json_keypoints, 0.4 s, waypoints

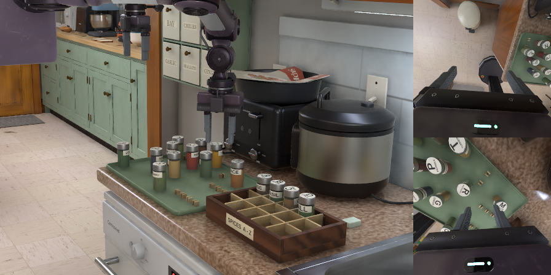R 507 -225 127, 0 0 -100, 68 -74 0, 48. L 510 242 291, 0 0 -100, 0 -100 0, 110. Base. Camera -370 -1468 527, 54 80 -25, 83 -55 1
{"right": {"points": [506.5, -225.0, 247.0, 483.6, -200.2, 127.0, 529.4, -250.2, 127.1]}, "left": {"points": [510.3, 241.5, 411.3, 510.0, 176.6, 291.3, 510.1, 306.6, 291.4]}, "base": [0.0, 0.0, 0.000]}

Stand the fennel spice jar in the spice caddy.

{"right": {"points": [517.0, -75.1, 245.7, 494.0, -50.0, 125.7, 539.8, -99.9, 125.6]}, "left": {"points": [510.2, 242.5, 411.1, 510.0, 177.6, 291.1, 510.1, 307.6, 291.2]}, "base": [0.1, -0.1, 0.000]}
